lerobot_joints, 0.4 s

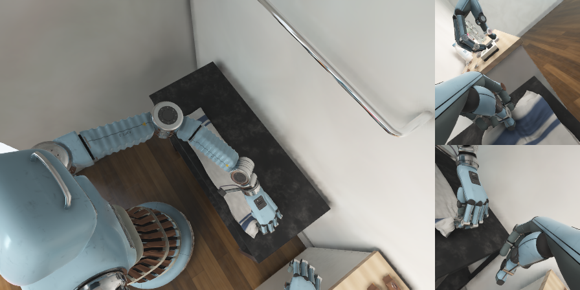R joints -9 66 26 105 93 -61 -31, 454 -413 153, 0 0 -100, 87 49 0, 32, tips 16 65 127, 25 113 127, 7 114 127, -11 114 122, -28 116 107. L joints 84 19 -87 69 -64 29 136, 498 -226 49, 0 0 -100, -1 100 0, 0, tips 16 -79 123, 24 -95 128, 6 -95 127, -11 -90 122, -28 -93 106. Torso joints 333. Camera 328 -190 1015, 20 29 -94, 83 -55 0
{"right_j1.pos": -8.5, "right_j2.pos": 65.8, "right_j3.pos": 26.2, "right_j4.pos": 104.9, "right_j5.pos": 92.9, "right_j6.pos": -61.3, "right_j7.pos": -31.2, "right_grip.pos": 30, "right_thumb_x.pos": 16.0, "right_thumb_y.pos": 64.8, "right_thumb_z.pos": 126.9, "right_index_x.pos": 24.6, "right_index_y.pos": 113.3, "right_index_z.pos": 127.2, "right_middle_x.pos": 6.7, "right_middle_y.pos": 113.8, "right_middle_z.pos": 127.2, "right_ring_x.pos": -11.1, "right_ring_y.pos": 114.1, "right_ring_z.pos": 122.3, "right_little_x.pos": -27.5, "right_little_y.pos": 116.1, "right_little_z.pos": 106.6, "left_j1.pos": 83.7, "left_j2.pos": 18.7, "left_j3.pos": -87.4, "left_j4.pos": 68.8, "left_j5.pos": -64.3, "left_j6.pos": 29.1, "left_j7.pos": 136.0, "left_grip.pos": 0, "left_thumb_x.pos": 16.0, "left_thumb_y.pos": -79.2, "left_thumb_z.pos": 123.2, "left_index_x.pos": 24.4, "left_index_y.pos": -94.7, "left_index_z.pos": 127.6, "left_middle_x.pos": 6.2, "left_middle_y.pos": -95.3, "left_middle_z.pos": 127.2, "left_ring_x.pos": -11.2, "left_ring_y.pos": -90.2, "left_ring_z.pos": 122.4, "left_little_x.pos": -27.9, "left_little_y.pos": -93.3, "left_little_z.pos": 106.2, "t1.pos": 333.5}

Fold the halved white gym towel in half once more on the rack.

{"right_j1.pos": -8.5, "right_j2.pos": 65.7, "right_j3.pos": 26.0, "right_j4.pos": 104.9, "right_j5.pos": 92.8, "right_j6.pos": -61.2, "right_j7.pos": -31.2, "right_grip.pos": 29, "right_thumb_x.pos": 15.7, "right_thumb_y.pos": 64.4, "right_thumb_z.pos": 126.1, "right_index_x.pos": 24.6, "right_index_y.pos": 113.1, "right_index_z.pos": 127.1, "right_middle_x.pos": 6.7, "right_middle_y.pos": 113.7, "right_middle_z.pos": 127.2, "right_ring_x.pos": -11.1, "right_ring_y.pos": 114.2, "right_ring_z.pos": 122.2, "right_little_x.pos": -27.5, "right_little_y.pos": 116.3, "right_little_z.pos": 106.5, "left_j1.pos": 85.3, "left_j2.pos": 22.1, "left_j3.pos": -86.3, "left_j4.pos": 73.0, "left_j5.pos": -65.0, "left_j6.pos": 30.6, "left_j7.pos": 138.3, "left_grip.pos": 0, "left_thumb_x.pos": 18.4, "left_thumb_y.pos": -90.7, "left_thumb_z.pos": 118.2, "left_index_x.pos": 21.8, "left_index_y.pos": -81.3, "left_index_z.pos": 122.4, "left_middle_x.pos": 5.9, "left_middle_y.pos": -87.4, "left_middle_z.pos": 124.8, "left_ring_x.pos": -11.2, "left_ring_y.pos": -90.4, "left_ring_z.pos": 122.4, "left_little_x.pos": -27.8, "left_little_y.pos": -93.9, "left_little_z.pos": 106.1, "t1.pos": 334.4}
